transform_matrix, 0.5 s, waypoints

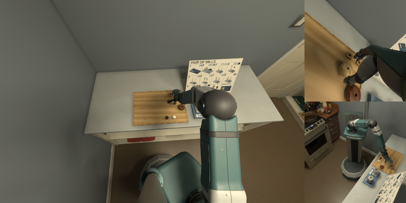R 344 550 72, -1 0 -100, 48 87 -1, 72, tips 15 3 124, 24 90 125, 6 90 125. Base. Head 62 62. Camera -30 230 885, 22 42 -88, 88 -47 0
matrix: -0.875 0.485 -0.006 0.344 0.485 0.875 -0.003 0.550 0.004 -0.005 -1.000 0.072; gripper: 0.072; thumb: 0.015 0.003 0.124; index: 0.024 0.090 0.125; middle: 0.006 0.090 0.125
base: 0.000 0.000 0.000
head: 1.083 1.081

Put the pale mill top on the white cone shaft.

matrix: -0.878 0.479 -0.005 0.342 0.479 0.878 -0.003 0.554 0.003 -0.005 -1.000 0.033; gripper: 0.068; thumb: 0.015 0.005 0.124; index: 0.024 0.088 0.125; middle: 0.006 0.089 0.125
